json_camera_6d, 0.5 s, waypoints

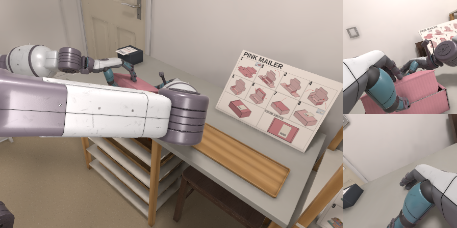R -48 -144 1188, -61 -7 79, 76 -33 55, 110, tips 22 -6 153, 30 124 155, 5 124 155. L -199 -138 1036, 47 65 60, -66 71 -25, 53, tips 21 -21 153, 30 -93 155, 6 -97 155. Base. Camera 641, 9 -79 -60
{"right": {"position": [-0.048, -0.144, 1.188], "rotation": [-0.224, -0.941, -0.253, 0.764, -0.331, 0.555], "gripper": 0.110, "thumb": [0.022, -0.006, 0.153], "index": [0.030, 0.124, 0.155], "middle": [0.005, 0.124, 0.155]}, "left": {"position": [-0.199, -0.138, 1.036], "rotation": [0.589, 0.282, -0.757, -0.660, 0.708, -0.250], "gripper": 0.053, "thumb": [0.021, -0.021, 0.153], "index": [0.030, -0.093, 0.155], "middle": [0.006, -0.097, 0.155]}, "base": [0.000, 0.000, 0.000]}

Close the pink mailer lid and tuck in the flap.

{"right": {"position": [-0.048, -0.144, 1.188], "rotation": [-0.223, -0.941, -0.253, 0.764, -0.330, 0.554], "gripper": 0.114, "thumb": [0.022, -0.011, 0.153], "index": [0.030, 0.124, 0.155], "middle": [0.005, 0.124, 0.155]}, "left": {"position": [-0.200, -0.132, 1.036], "rotation": [0.680, 0.307, -0.666, -0.698, 0.548, -0.460], "gripper": 0.092, "thumb": [0.021, 0.000, 0.153], "index": [0.030, -0.112, 0.155], "middle": [0.006, -0.114, 0.155]}, "base": [0.000, 0.000, 0.000]}
